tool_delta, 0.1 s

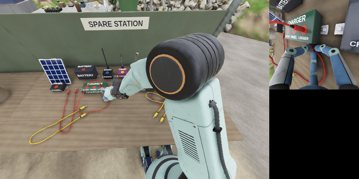R -221 566 362, -64 68 35, 60 73 -32, 12, tips 0 -18 147, 10 5 146, -12 4 146. Base. Head -3 54. Camera 582, 0 81 58, 100 0 0

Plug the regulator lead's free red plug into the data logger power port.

R500501502500500500488t500500500i487494491m514495491 E500499
